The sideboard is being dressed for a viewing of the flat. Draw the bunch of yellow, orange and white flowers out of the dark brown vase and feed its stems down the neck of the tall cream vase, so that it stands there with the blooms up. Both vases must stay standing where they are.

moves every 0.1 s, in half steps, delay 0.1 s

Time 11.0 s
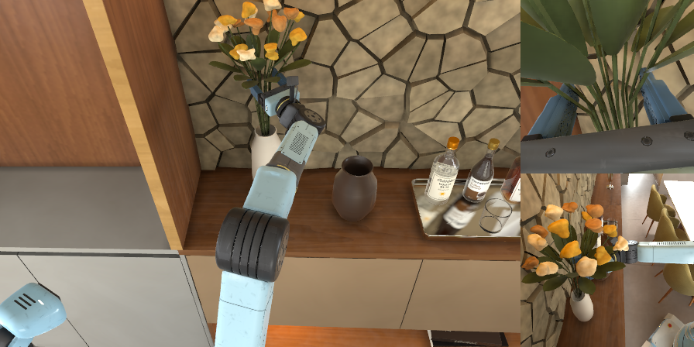C545 R490675521452485587588496548071e488661365

R499568504
R499566504
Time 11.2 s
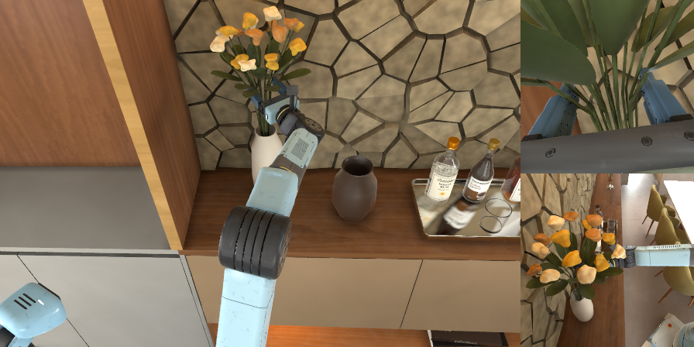C545 R490683522452485587588496548071e489662367

R499566504
R501564502
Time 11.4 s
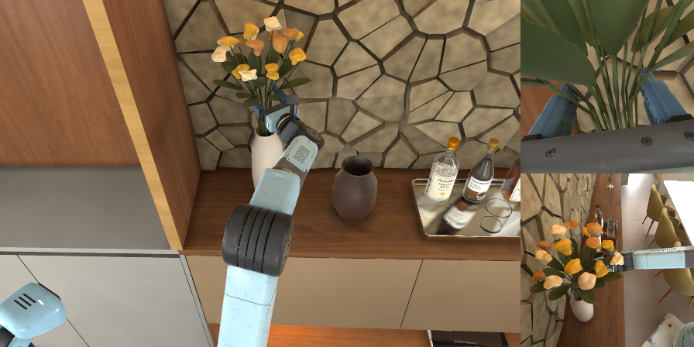C545 R490690522452485587588496548071e491663369

R500558500502500499497
R501550502
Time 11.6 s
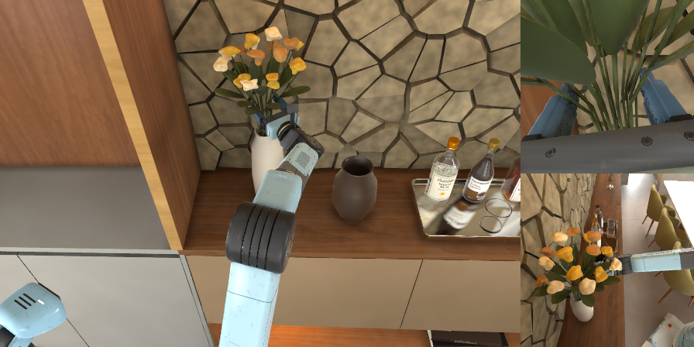C545 R490697522452485586588496548071e492664371

R499544503503498501500
R501534502504498501497
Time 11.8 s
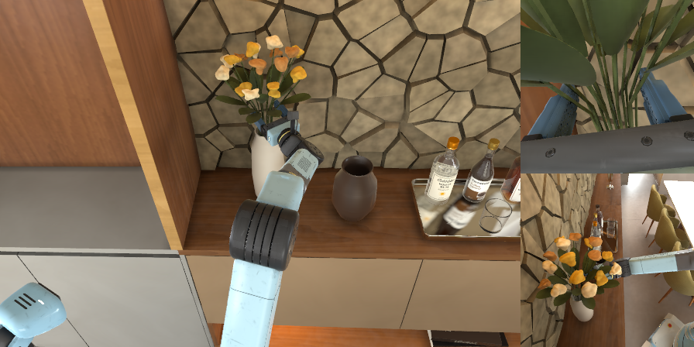C545 R490703523452484586588496548071e493665373

R501530502504500501497
R501524502504500501497
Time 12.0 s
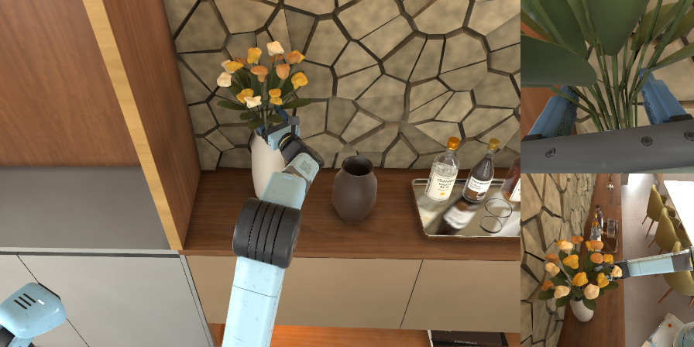C545 R491707523452483586587495548070e495667376

R500512500
R500504500500500500497
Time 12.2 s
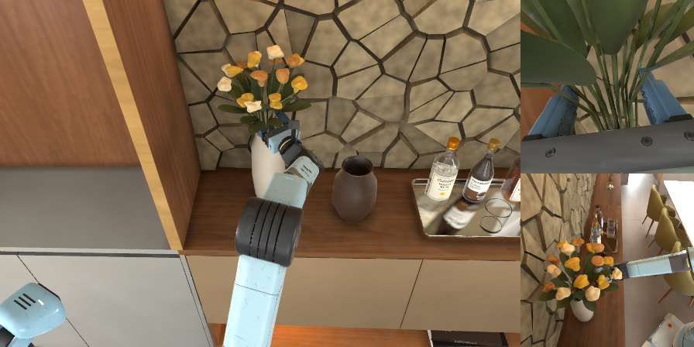C545 R491710523452481585587494548070e495668377

R497494497500500500497
R497496499
